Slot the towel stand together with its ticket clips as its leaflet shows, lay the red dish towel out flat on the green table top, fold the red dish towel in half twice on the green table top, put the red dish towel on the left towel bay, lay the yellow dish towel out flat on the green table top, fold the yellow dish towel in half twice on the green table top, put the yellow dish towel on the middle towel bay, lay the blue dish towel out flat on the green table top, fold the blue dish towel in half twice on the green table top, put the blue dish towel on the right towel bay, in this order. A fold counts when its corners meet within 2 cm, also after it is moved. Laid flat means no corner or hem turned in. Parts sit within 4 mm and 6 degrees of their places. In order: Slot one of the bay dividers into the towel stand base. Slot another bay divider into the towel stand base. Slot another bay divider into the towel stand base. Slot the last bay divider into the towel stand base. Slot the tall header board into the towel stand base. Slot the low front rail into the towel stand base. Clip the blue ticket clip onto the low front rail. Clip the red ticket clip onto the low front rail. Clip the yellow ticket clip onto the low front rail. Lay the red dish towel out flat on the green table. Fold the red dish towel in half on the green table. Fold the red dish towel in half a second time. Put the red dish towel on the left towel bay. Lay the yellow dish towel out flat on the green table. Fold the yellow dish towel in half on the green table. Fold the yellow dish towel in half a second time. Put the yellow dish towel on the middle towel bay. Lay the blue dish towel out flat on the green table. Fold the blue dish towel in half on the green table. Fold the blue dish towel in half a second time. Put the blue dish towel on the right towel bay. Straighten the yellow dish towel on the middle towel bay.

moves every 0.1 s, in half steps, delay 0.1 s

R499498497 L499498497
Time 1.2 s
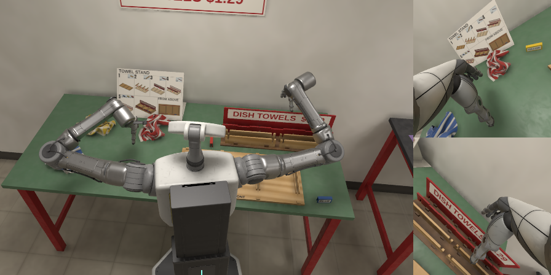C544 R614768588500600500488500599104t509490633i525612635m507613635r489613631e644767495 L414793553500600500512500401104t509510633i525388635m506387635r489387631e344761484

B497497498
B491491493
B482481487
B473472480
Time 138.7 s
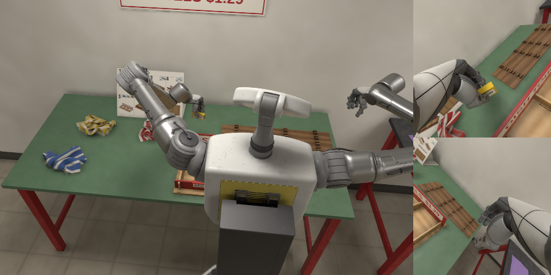C544 R669728524500600500485500599040t514523634i524579636m506578635r489579632e697677412 L498781576513599494454501411012t516464634i525435636m506436636r489437631e435676505

L539504423500492500500t501487496
L539506423500492500500t501487496
L541506424498494499500t501487496
L541508424498494499500t501487496
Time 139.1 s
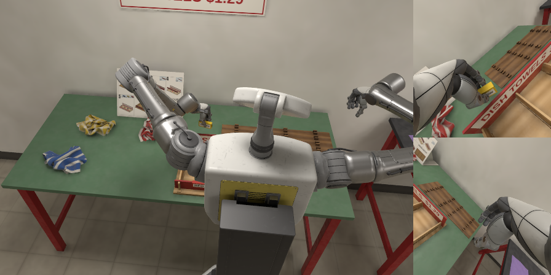C544 R669728523500600500485500599040t514523634i524579636m506578635r489579632e697677412 L507782560513599495460501408012t516464634i525435636m506436636r489437631e436673505

L538510425500494500500e503524506
L537516427500494500500e499544506
L537522427500494500500e498554508
L538528430500494500500
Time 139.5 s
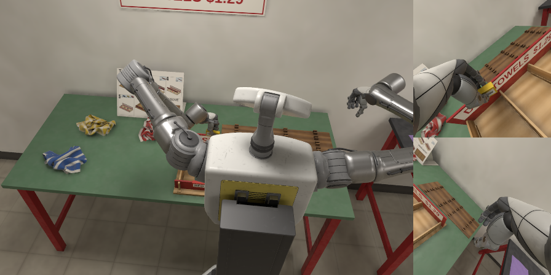C544 R669728523500600500485500599040t514523634i524579636m506578635r489579632e697676412 L517785545513599495464500407012t516464634i525435636m506436636r489437631e436677506

L537530431498492499500
L538532430498492499500
L538532430500494500500e540552523
L537532431500494500500e545550521
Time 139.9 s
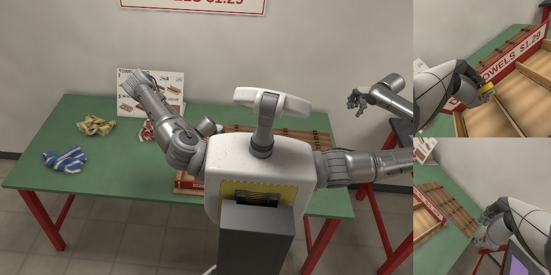C544 R669728523500600500485500599040t514523634i524579636m506578635r489579632e697676412 L524790532514599496469500405012t516464634i525435636m506436636r489437631e440688509

L537532431500494500500e551554520
L538534430500494500500
L538532430500492500500
L537532431500492500500e545582503
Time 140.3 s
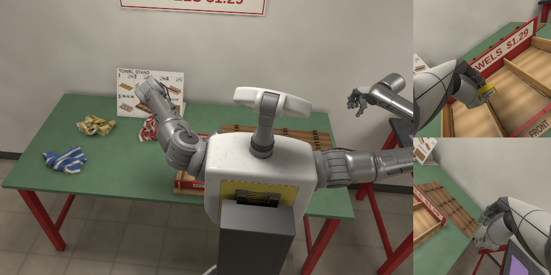C544 R669727523500600500485500599040t514523634i524579636m506578635r489579632e697676412 L533797517514599496473500404012t516464634i525435636m506436636r489437631e450700513

L536532433500494500500e539592492
L535532435500494500500e540586491
L530532439500494500500e544572491
L523532451501494498500e540556491
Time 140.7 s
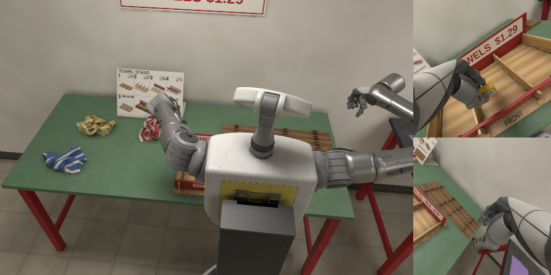C544 R669728523500600500485500599040t514523634i524579636m506578635r489579632e697677413 L543806502514599497479500402012t516464634i525435636m506436636r489437631e459719513

L515532465
L507530479500498500500
L502528488
L501524489500498500500
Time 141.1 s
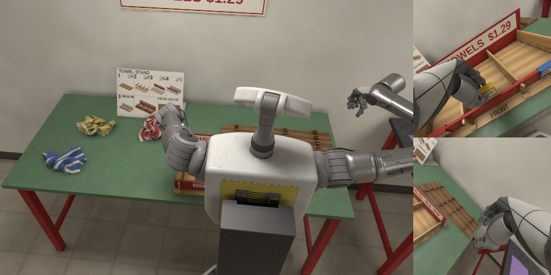C544 R669728523500600500485500599040t514523634i524579636m506578635r489579632e697676413 L547813494514599498482500402012t516464634i525435636m506436636r489437631e466729511

L501520491
L500514493e507508500
L499508497
hold
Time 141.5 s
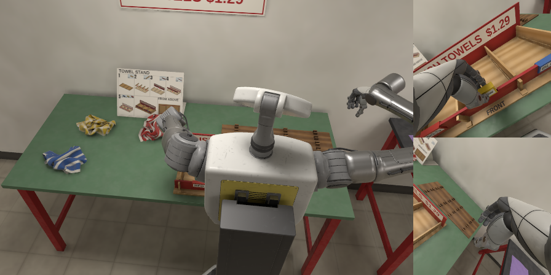C544 R669728523500600500485500599040t514523634i524579636m506578635r489579632e697677413 L548817492514599498483500401012t516464634i525435636m506436636r489437631e467734509

hold
hold
L497500498503502495500
L497500498507504492500e480518486
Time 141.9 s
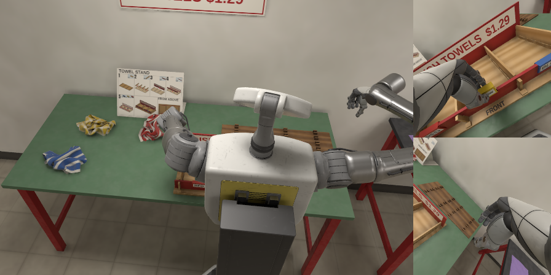C544 R669728523500600500485500599040t514523634i524579636m506578635r489579632e697677413 L548818492514599498483500401012t516464634i525435636m506436636r489437631e467734509

L497502498507502495500e478524483
L497504498504500498500e484522484
L499506497
L499510497
